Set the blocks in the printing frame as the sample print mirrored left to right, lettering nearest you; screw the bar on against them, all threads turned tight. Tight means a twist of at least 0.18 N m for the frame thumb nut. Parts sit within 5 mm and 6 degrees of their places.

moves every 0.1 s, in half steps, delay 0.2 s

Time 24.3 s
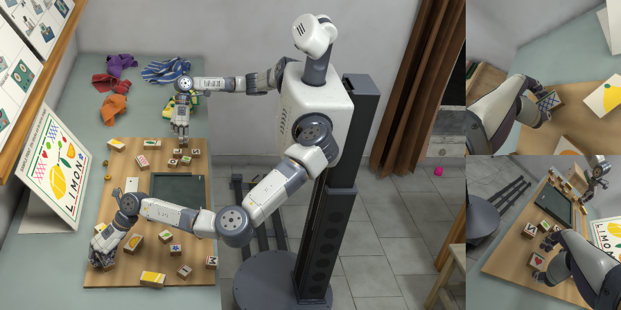C538 R470796659500600500500500400051t515514624i524580625m506580625r490540566l478539560e543753705 L422801496500600499582500558030t516475624i523430625m506430625r490459558l479460553e519741479

R517474393500526500500 L516436523500506500500t501488497i499506499m500506498
R521504373500532500500 L532456553500514500500t501483496i499508499m500508498r499498499
R518530381500530500500 L545482582500522500500t501480495i499510498m499509497e511500489
R513540417500520500500 L557498605500526498500t502479494m499510497e510508495
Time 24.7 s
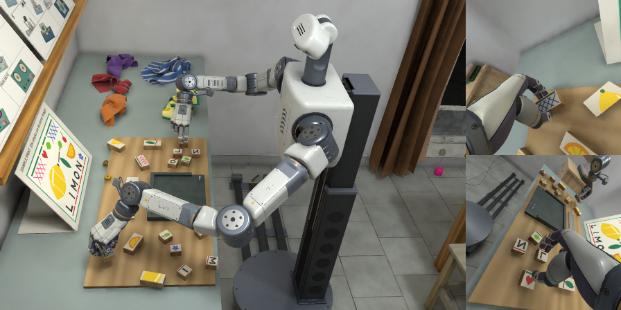C538 R472789646500600500489500401051t515514624i524580625m506580625r490540566l478539560e543754704 L423790498500600500583500556031t515475624i524429625m506429625r490458556l478458551e520738476

R505536462 L560500612500528498500t502479494i499512497m499512496e506510501
R501522490498502500500 L562502616500530498500t502481495i499511498m500511497e501514508
R500508500 L564500618500530500500t501482495i499510498m500510497e497516514
L562500616502530500500t501483496i499509498e492518519
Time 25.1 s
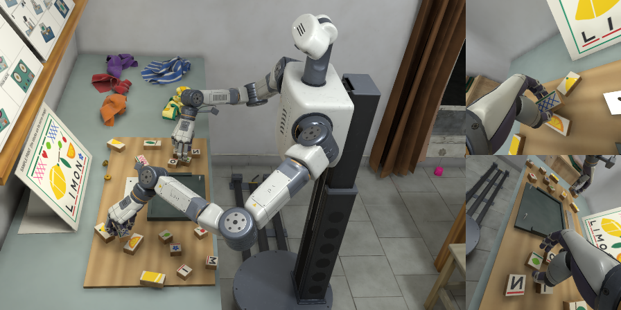C538 R475795628500600501475501403051t515514624i524580625m506580625r490540566l478539560e543762697 L434787518500600500591500541030t515475624i524430625m506429625r490457556l478458551e522739475

L562500614502530498500t501485496i499508498m500508498e488516525
L557506605500526498500t501487497i499507498m500507498
L550510591500522500500t501488497
L535512563500516500500i499506499
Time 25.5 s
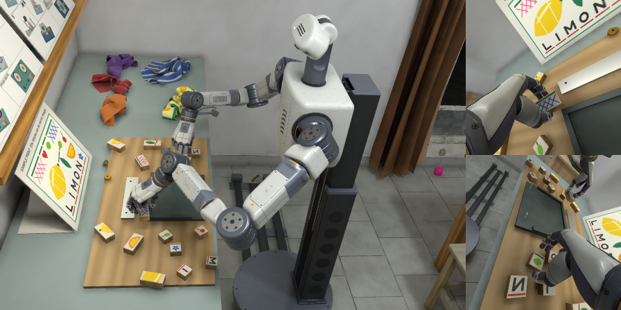C538 R475796628500600500475500403051t515514624i524580625m506580625r490540566l478539560e543762697 L447787542500600500598500520030t515475624i524430625m506430625r489457556l478458551e520742478

L517508532500510500500m499506498
L507504511t501486497m499507498
L502502502i500507499
hold
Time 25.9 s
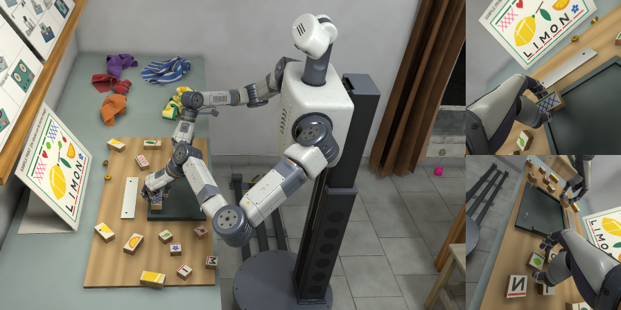C538 R475796628500600500475500403051t515514624i524580625m506580625r490540566l478539560e543762697 L455789556500600500600500508031t516476624i523430625m506430625r489457556l478458551e519746484

hold
R500510500t500506500i500494500m500494500 L498506500t501488497i499506498m500506498
R500520500502500502500t500504500i500498500m500499500 L496512500502498498500
R500524500t501516498i499493499m500493499r500500498l501500498 L498522500t500489498
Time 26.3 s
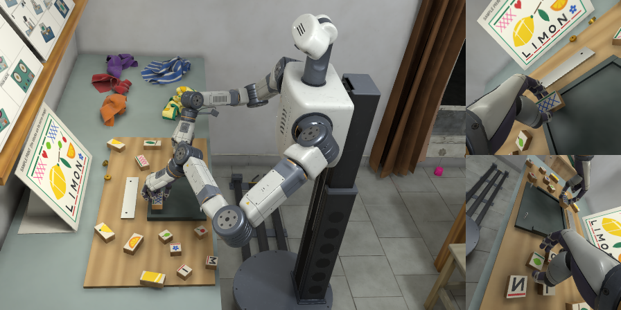C538 R475796628500600500475500403051t515514624i524580625m506580625r490540566l478539560e544762697 L455790556500600500600500508031t516476624i524430626m506430625r489457556l478458551e519746484

R500522500t500504500i500495500m500495500r501500500l501500500 L500526500500500500500t501487497
R500514500t500503500m500496500r500500501 L500528500t501483496i499508499m500508498
Rt499495501i500500501m500496501r500500501 L496524498
Rt501511498i499496499m500495499r500500499l500500499 L496516496i499508498
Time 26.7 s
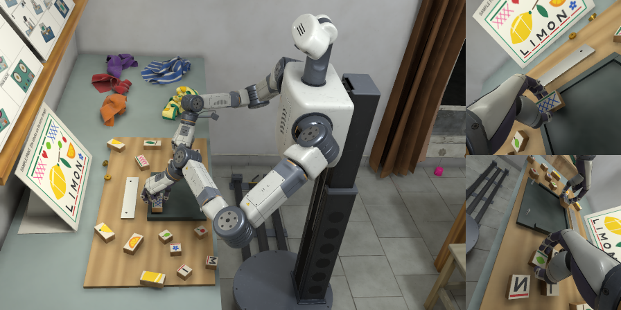C538 R474800628500600501475500403034t516524623i523573625m506574625r490540565l479539559e545763697 L455794556501600501600499508031t515476624i523430625m506430625r489457556l478458551e519747484

Rt502527492i499487497m500488496r500500497l500500497 L496508496t501485496
Rt504538485i498481494m499483492 L496502496t501487497i500507498m500507498
Rt503534487i498482495m499483493r500500497l501500497 L498502498t500488497i500506499m500506498
R500500500t503532488r500500497
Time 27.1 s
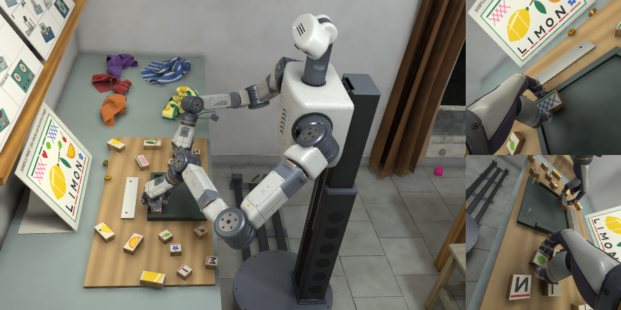C538 R474801628499600501475500403031t516525624i523571625m506571625r490540565l479539559e545763696 L454797556500600500600500508030t516476624i523430625m506430625r489457556l478458551e520749484

Rt502530490i499484496m500484495r500500497l501501498
Rt502526492i499486497m500486496r500500497l500500498 Lt500486497
Rt501522493i500489498m500490497r500500497l500500498
R500496500t501516496i500492499m500492498l500500498 Lt500489498i499504499m500504499
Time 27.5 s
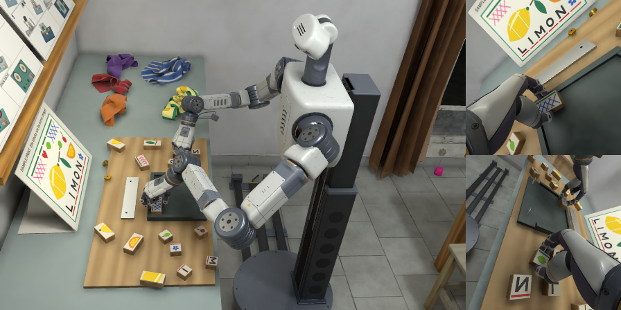C538 R475801628499600501475500403029t515526624i523570625m505570625r490540561l479539556e545763696 L454797556500600500600500508031t516477624i524431625m507431625r489457556l478458551e520749484

R500478500t500511497i500494499m500495498r500501497l500501498 Lt500496500i500501500m500501500
R498456500498500498500t500509498i499495499m500496498l500501498 Lt500501500i500499500m500499500
R498440500t500507499i499496499m500496499 Lt500503500i500497500m500497500
R500436500t500509498i499495499m500494498r499501499l500501499 L500496498t500505500i500495500m500495500
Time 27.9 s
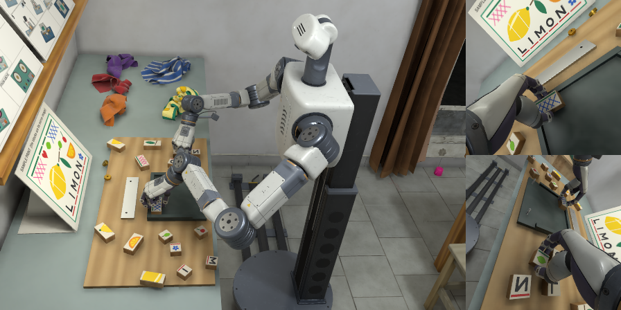C538 R475799628499600501475500403031t515525624i524571625m506570625r491540558l479540553e545763697 L454797556500600500600500508031t516477624i524430625m507431625r489457556l478458551e520749484

R500456500t501515497i500493499m500492498 L500468500t500509500i500490500m500490500r500502504l501502502e491482493
R500482500t501516496r499502499l500501499 L502442500500502500500i500492500m500492500r500501503l500501503
Rt501518495i499492498m500491497 L506450499500510500500t499504500r500502507l501502506
Rt501516496i499492498 L511474493500520500500i500499500r500500504l500501504
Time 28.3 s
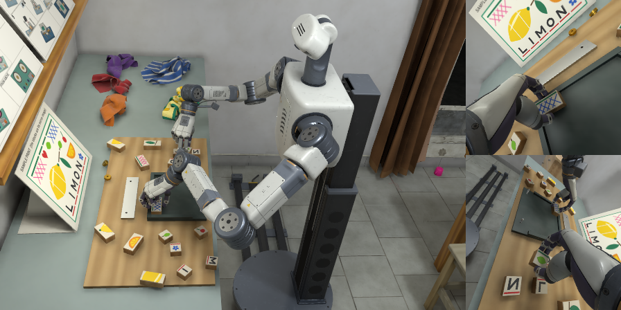C538 R474788628500600500475500403031t515524624i523570625m506570625r490541556l478541551e541760699 L454795555500600500600500508043t516482625i524425625m507425625r490458557l478459551e520747484

Rt501514497m500492498 L519490488500534500500
R500500496500502500500 L526496482500548500500r500500502l500500502
R495500484500510500500i499493499 L536500479500562500500
R487500465500522500500t501514497i499494499m500493498 L542500476500572500500r500500502e542456433
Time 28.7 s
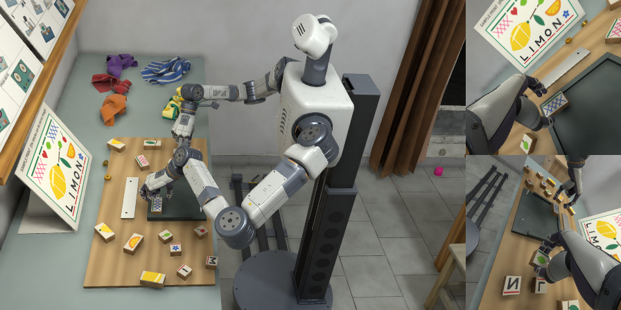C538 R474788628500600500475500403031t515525624i523570625m506570625r490543556l478542551e541760699 L456788554500600500600500494052t515487625i524420625m507420625r490459562l478461557e521743479

R474500429500542500500t501513497e481540444 L545502472500578500500r500500502l501500501
R465500399500562500500t501512497m499494498e468556411 L545500472502580500500l501500501
R457500378502574500500t501511498i500495499e458562382 L545500472502582498500r500501501
R453500371502578500500t501510498m500495499e454558359 L545500470502582498500
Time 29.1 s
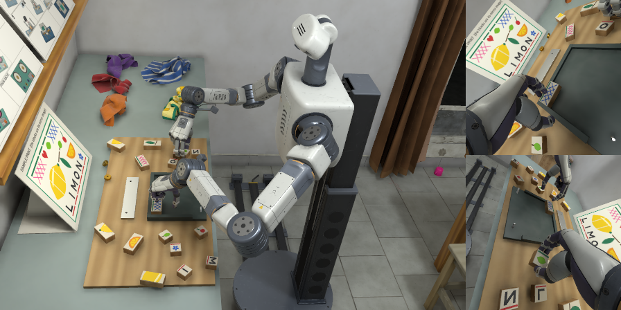C538 R472788621501600500459500409031t515524624i523570625m507570625r490543556l478542551e539764693 L465788549500600499585500448052t515487625i524420625m507420625r490459565l478461558e529735466

R453498369500578502500 L545500472502580498500
R453498367500580502500 L547500472500582500500
R457502376502576502500i499496499e446500361 L545500472500582500500
R462508386502568502500t501509498e437476390 L545500472500582498500
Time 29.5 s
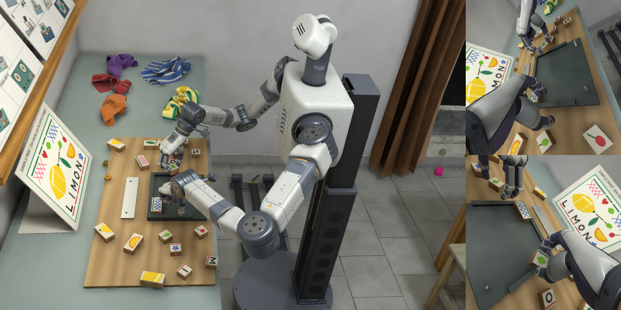C538 R462788595501600500418501443031t515524624i524570625m507570626r490543556l478542551e530776665 L474788544500600500542500409051t515487625i524420625m507420625r490460566l479461559e534727459

R471510421502550502500e454476424 L546502474500582498500
R484508456500528502500 L546502476500582498500
R493504483t501510498m499495498 L546500476500580498500
R498500496500504500500t502512498i500495499m499494498 L542498476500574498500
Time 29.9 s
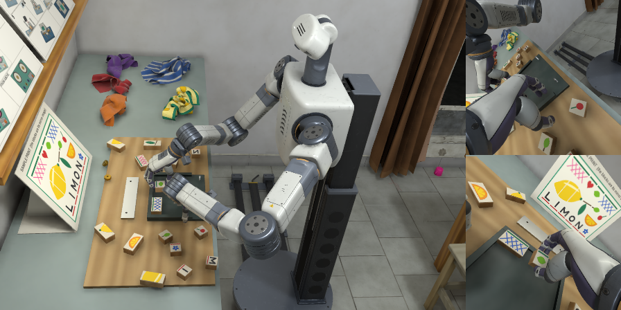C538 R455789573501600500401501486031t515524624i523570625m507570626r490543556l478542551e519773641 L483788538499600500485500401051t515487625i524420625m507420625r490460566l479461559e534726459

R500500500 L536500479498564498500
R500502500500500500500t501513497i500494499 L528504482498552500500
Rt500512497 L519520488498536500500
Rt500511498i499495499 L513536493498522500500
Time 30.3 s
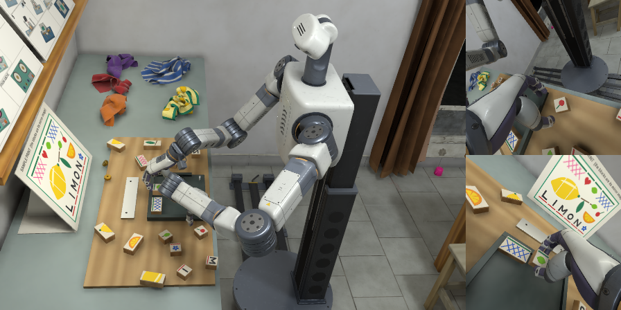C538 R454790570500600500400500492031t516524624i524570625m506570625r490543556l478542551e519773638 L492788533500600501438500422051t515487625i524420625m507420625r490460566l479461559e531727461

Rt500510498m500495499 L506542497500510498500
Rt500509498 L502536498
Ri500496499m500496499 L500522500
hold
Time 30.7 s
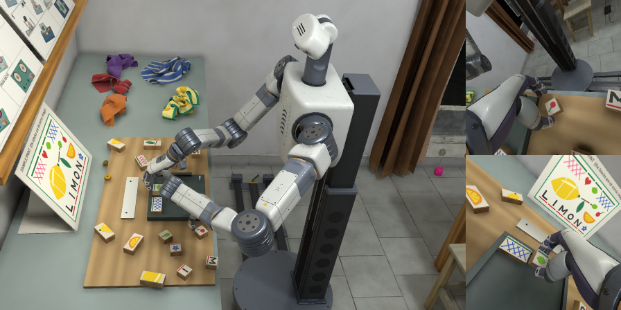C538 R454790570500600500400500492031t516524624i523570625m506570625r490543556l478542551e519773638 L495794531500600500424500435051t515487625i524420625m507420625r490460566l479461559e530730463

hold
Rm500495498 L500500500
Rt501511498i499495499 Lt500494500i500506500m500506500
R500504500500498500500 L500508500498500502500t500496500i500502500m500502500
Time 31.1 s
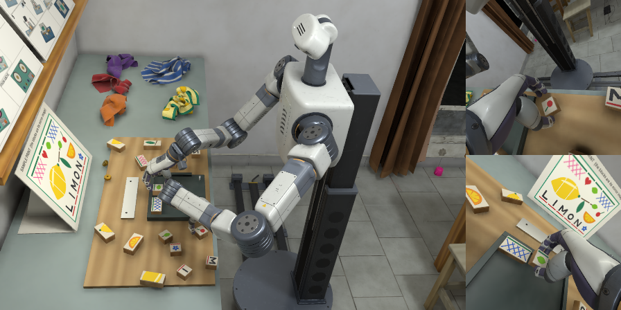C538 R454790570500600500400500492031t515524624i524571625m506570626r490543556l478542551e519773638 L495796531500600500424501435051t515487625i524420625m507420625r490460566l479461559e530731463

R500512500500496500500t501512497i499494499m500494498 L500516502t501484497i499508499m499507498r500500498l500500499
R500520500 L500522502t500495500i500505500m500505500r500500501l500500501
R498526500 L500520500t500497500r500500501l500500501
R498526498 L500512500t500505501i500503500m500503501
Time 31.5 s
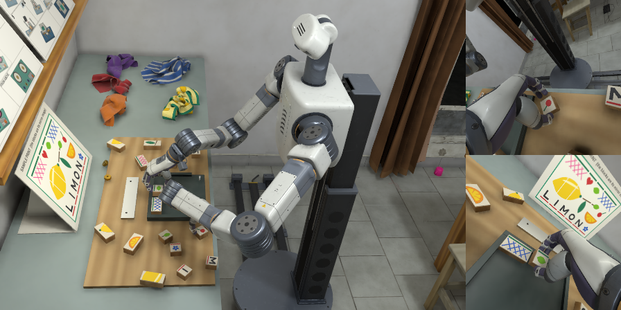C538 R454791570500600500401500490031t516524624i523571625m506570625r490543556l478542551e519773639 L495799531500600500424499435036t515477624i523426625m506425624r490460565l479461559e530731464

R498524496t501513497 Lt500499500i500501500m500501500
R498516496i500493499m500493498 Lt501483496i499508498m499507498r500500498l501500498
R496508496t501514497 Lt503468490i498515496m499514495r500500497
R496502496 Lt504464486i498519494m499517493l501500497
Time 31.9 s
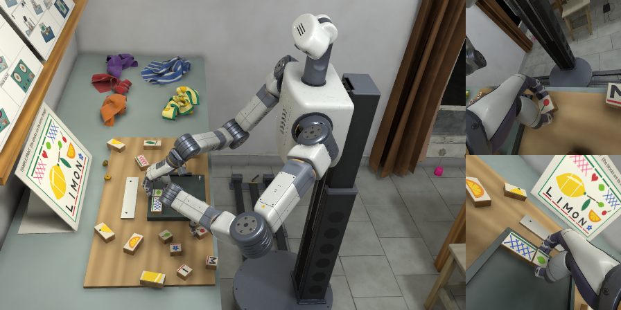C538 R453797570500600500401500490031t516524624i523571625m506570625r490543556l478542551e521774639 L495801531500600499424499435034t515478624i524429625m506429625r490460566l478461560e530733464

R498502498t501513497i499494498m499494498 Lt503469488i498518495m500516494r500500497l501500497
Rt501512498i499496499m499495499 Lt503471490i499517496r500500497
Rt501511498m500496499 Lt502474491i499515496m500514495r500500497l500500498
Lt502478493i499512497m499511497r500500497l500500498
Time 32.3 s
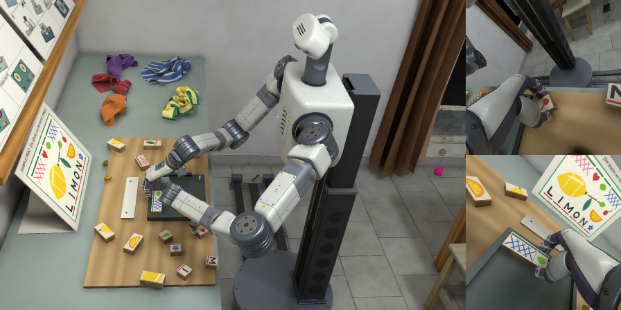C538 R453797569500600500401500490031t515524624i524570625m506569625r490543556l478542551e521774639 L495801531500600499424499435029t515474624i523430625m506430625r490460563l479461556e530733464

Lt501483496i499509498m499508498l500500498
Rt501508498i500497499m500497499 L500496498t501489498i499506499m500505499r500499497l500499498
Rt500503500i500499500m500499500 L500478498500500498500t501492498i499505499m500504499l500499498
Rt500499500i500501500m500501500 L498456500t501493498i499504499m500503499r500499498l500499498
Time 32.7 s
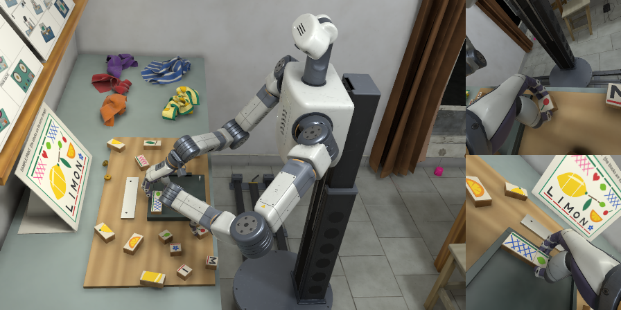C538 R453797569500600500401500490031t515523624i523570625m507569625r490543556l478542551e521774639 L495801531500600499424499435030t515475624i524430625m506430625r490460559l479461554e530733464

Rt500497500i500503500m500503500 L498440500t501494499r500499499e497472490
R500494500t500495500i500505500m500505500 L498438502502498500500t501490498i499505499m500505499l500499499e497470490
R497468506500498500500t500490500i500509500m500510500r500500503l500499504 L485458511502488500500t501484497i499508499m500507498r500498499
R492444519500496500500t500493500r500499504l500499503 L470482521500474500500t502480495i499510498m500509497
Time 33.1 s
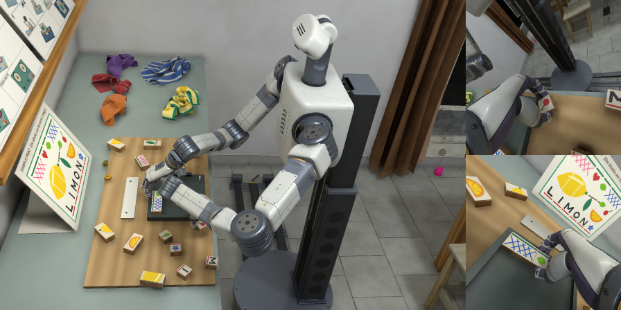C538 R453797569500600500401500490036t515521625i523572625m507571625r490543556l478542551e521775639 L495791531500600500424500435032t515477624i523430625m506430625r490459557l478459552e530729463

R475450556500488500500m500505500r500498507l501498506e465472561 L447498537500454498500
R458472593500480500500r500499504l500500503 L429502550500438500500t501483495
R447490622500472500500r500501504l500501503 L419502559500430500500t501485496i499508498m499508498
R444498634498470498500r500500502l500500502 L418502561500428500500t501487497m499507498
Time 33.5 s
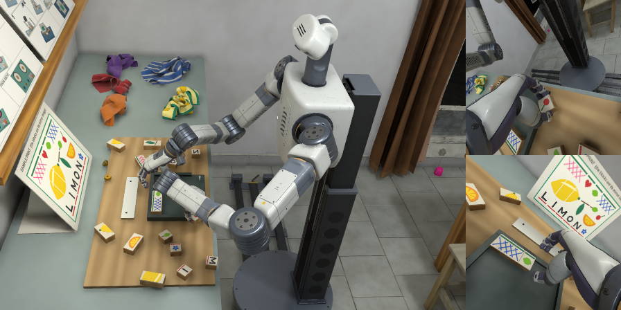C538 R450788577500600501401500484052t515513625i523580625m507580626r490541561l478540556e517772643 L487787536501600500442501419030t515475624i523430625m507430625r490457556l478459551e528728464

R444500634498470500500r500500502 L421504557500430500500t501488497m499506498
R444502632500470500500t500501500 L425508552500434502500i500507498r499499499e474502526
R450520618500474500500r500499501l501500501 L442510539500450502500i500507499
R460536595500478500500r500499501l501500501 L466508525500470502500t501486497
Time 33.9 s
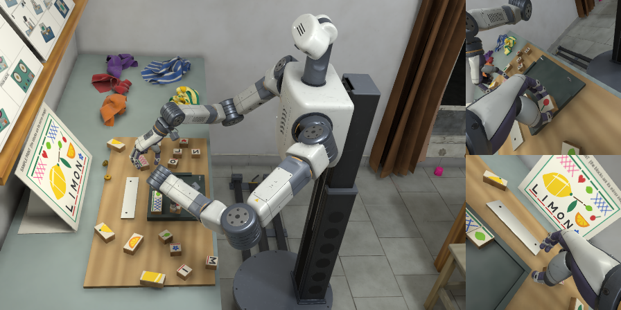C538 R438788604500600500407500463052t515513625i523580625m507580626r490541564l478540558e516766666 L470788549502600500489500401031t515476624i523431625m506430625r490457556l478459551e523730469

R477542558 L485506511t501484496i499508498m500507498
R490534523500494502500r500500501l500499501 Li499508498
R500522502 Lt501485497m500506498
R502510500500500500500 Lt501486497i499507498
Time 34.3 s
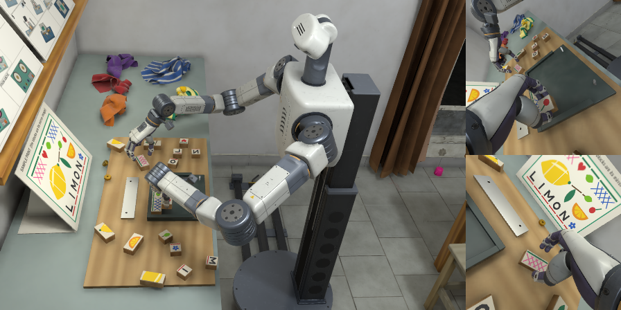C538 R431795621500600500413500451051t515514625i523580625m507580626r490540565l479540559e518762678 L464790553501600500508500400030t515476624i524431625m506430625r490457556l478458551e520730472

hold
hold
R500508500t500506500i500494500m500494500 L502506502
R500516500t500504500i500498500m500498500 L502512502t502485497
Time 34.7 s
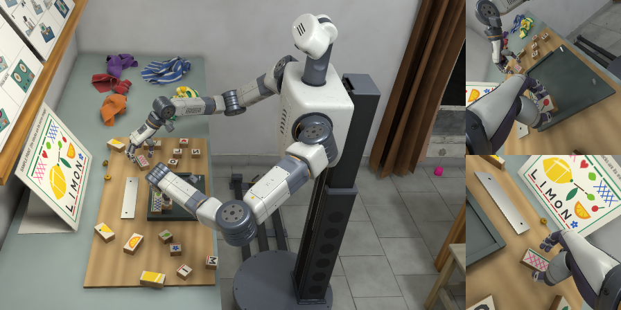C538 R431797621500600500413500451051t515514625i523580625m507580626r490540566l478539560e519762678 L464790553501600500508500400031t515476624i523431625m506430625r490457556l478458551e520731472

R500522500t501516497i500493499m500492498r500500498l501501498 L502520502
R500520500t500504500i500495500m500494500r500499500l501500500 L500524500
R500514500t500503500m500495500 L498528500t501485497
Rt500495501i500496501m500501501r500500501 L496524498t501486497
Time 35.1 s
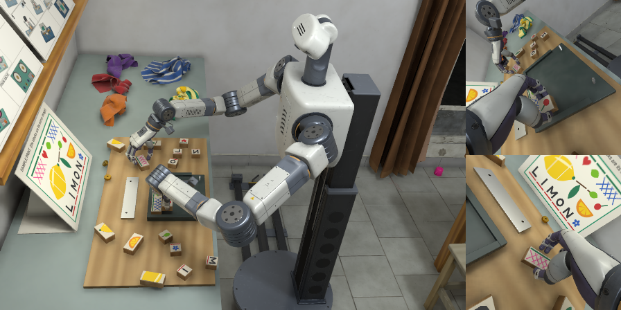C538 R431800621500600500413500451036t515523624i523574625m507574625r490540565l479539559e520763678 L464793553501600500508500400031t515476624i523431625m506430625r490457556l478458551e520732473

Rt500504499i500498499m500498499 L496516496
Rt502521495i499490498m499490497r500501498l500501498 L496506496t501487497m500505499
Rt503535488i498484495m499482494r500500497l500500497 L498502496i499507499
Rt504536486i498481494m499482493 L498502498500500502500t500488497
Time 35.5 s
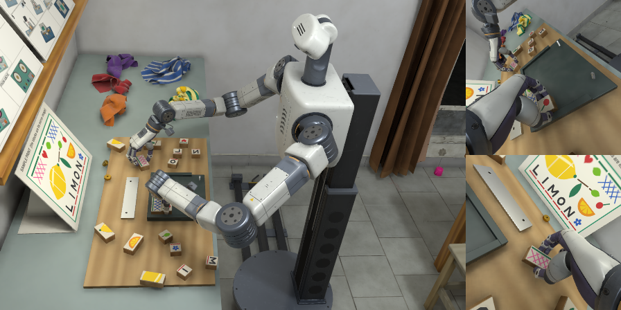C538 R431801621500600500413500451033t515523624i524571625m507572625r490540566l479539560e520763678 L464797553501600500508500400031t515476624i523431625m506430625r490457556l478458551e520734474

Rt503533488i498482495m499483494r500500497l501500497 Li499506499
Rt503529490i499484496m500484495r500500497 Lt500489498
Rt502526492i499487497m500487496l501501498 Li500506499
Rt501521494i499490498m500490497r500500497l500500498
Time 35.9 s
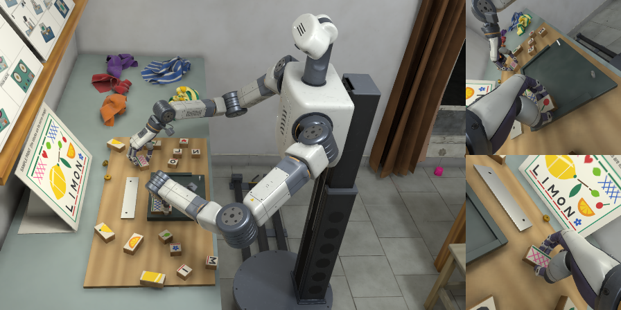C538 R431801621500600500413500451029t515525624i523570625m506570625r490540562l479539556e520763678 L463797553500600500508500400031t515476624i523430625m506430625r490457556l478458551e520734473

R500496500t500514497i499494499m499493498l500500498 Lt500492498i500505499m500504499
R500478500502500500500t500509498i500496499m500495498r500501497l500500498 Lt500497500i499502500m500501500
R502456496502502500500t500506499i500497500m500496499l500501498 Lt500501500i499499500m500499500
R514438477500510500500t500506499i500498500m500497499 L500500500500500498500t500503500i499497500m500497500
